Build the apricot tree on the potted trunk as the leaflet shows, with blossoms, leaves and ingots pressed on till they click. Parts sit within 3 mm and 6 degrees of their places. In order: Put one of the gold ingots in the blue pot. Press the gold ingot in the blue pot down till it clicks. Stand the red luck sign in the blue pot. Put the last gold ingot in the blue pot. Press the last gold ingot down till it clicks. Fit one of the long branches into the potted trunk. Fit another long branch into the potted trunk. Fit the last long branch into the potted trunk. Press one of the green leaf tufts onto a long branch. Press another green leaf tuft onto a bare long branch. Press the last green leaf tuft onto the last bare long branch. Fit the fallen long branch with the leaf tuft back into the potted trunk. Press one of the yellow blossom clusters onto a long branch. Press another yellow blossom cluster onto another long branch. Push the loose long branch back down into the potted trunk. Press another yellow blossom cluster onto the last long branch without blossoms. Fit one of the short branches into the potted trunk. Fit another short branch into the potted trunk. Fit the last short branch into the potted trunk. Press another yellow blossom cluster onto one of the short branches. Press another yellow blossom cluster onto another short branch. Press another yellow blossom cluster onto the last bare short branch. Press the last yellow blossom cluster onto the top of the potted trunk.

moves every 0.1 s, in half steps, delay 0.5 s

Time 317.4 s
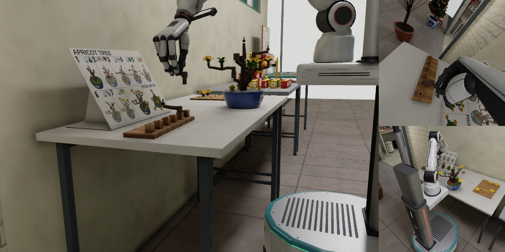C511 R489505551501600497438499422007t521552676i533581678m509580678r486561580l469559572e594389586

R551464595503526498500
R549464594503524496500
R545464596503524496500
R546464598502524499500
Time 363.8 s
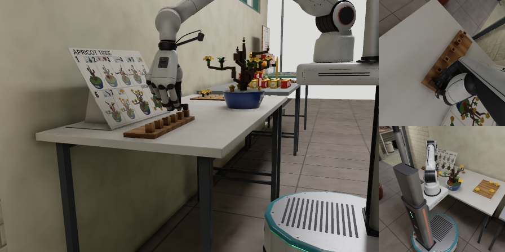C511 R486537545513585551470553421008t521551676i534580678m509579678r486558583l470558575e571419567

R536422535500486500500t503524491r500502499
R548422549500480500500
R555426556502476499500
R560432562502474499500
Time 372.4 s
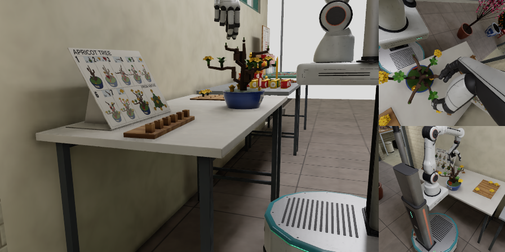C511 R545470631499593537499537407070t521521677i534612679m509612678r486557594l470556585e630374596

R510556584490534503500
R513562580491534505500
R516568574491534505500
R520570569491534505500
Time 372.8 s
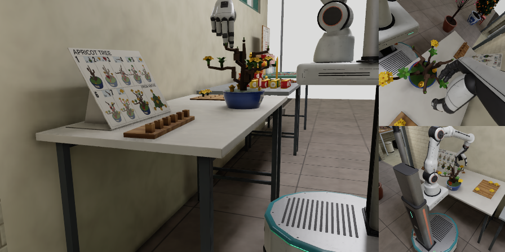C511 R547480650509596528474529408070t521521677i534612679m509612678r486557594l470556585e622378607

R522574568492534507500
R526578566493534508500
R525578561493534508500
R527580560493536508500
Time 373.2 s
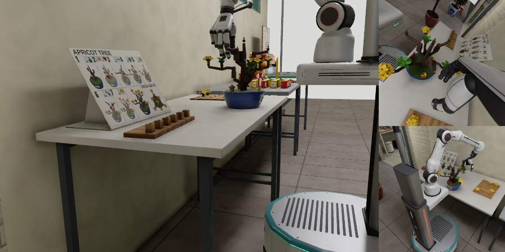C511 R549494668513598515449520416070t521521677i534612679m509612678r486557594l470556585e617384621

R529580559494536510500
R528572553496530509500
R526560545498526508500
R520542532499520507500
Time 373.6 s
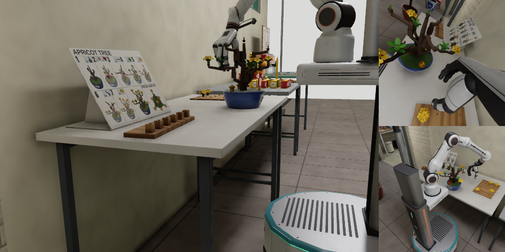C511 R554511682512599503428511432070t521521677i534612679m509612678r486557594l470556585e616392635

R513526518500512504500
R506510506
hold
R501496497503500501500
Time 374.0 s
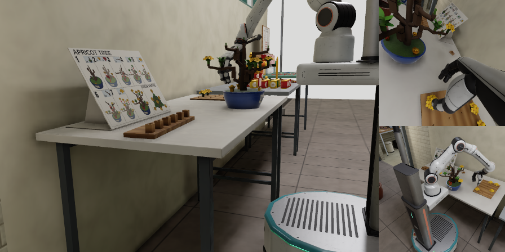C511 R559527694507600494413503451070t521521677i534612679m509612678r486557594l470556585e618401647

hold
R501502497t500505500i500496500m500497500
R502518499t500507500i500494500m500495500
R504532500i500494500m500495500
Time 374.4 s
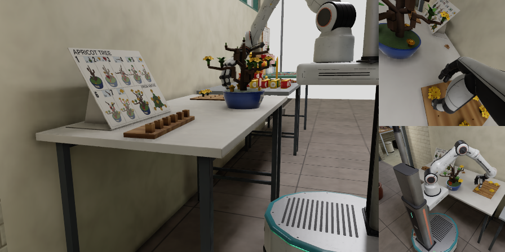C511 R561533698503600492409500458070t521521677i534612679m509612678r486557594l470556585e619403650

R504536500t500505500i500493500m500495500
R503530498503502501500t500504500i500493500m500495500
R502524499t500504500i500493500m500495500
R502516499t500504500i500493500m500495500
